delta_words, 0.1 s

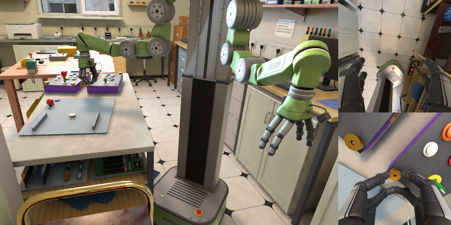R -465 421 1343, 11 99 -9, 67 0 75, 17, tips 19 -15 145, 18 18 146, -18 5 140, -18 -4 140. L 365 355 588, 0 100 0, -93 0 -37, 126, tips 18 74 147, 18 -74 147, -18 -74 147, -18 74 147. Base. Camera 494, 1 41 91, 100 -3 0

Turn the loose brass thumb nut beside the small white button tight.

R left 8 up 1 near 3 cw 29 close 15t500541471i500444453m500460465r500541465 L right 0 tipaway 0 B500500500
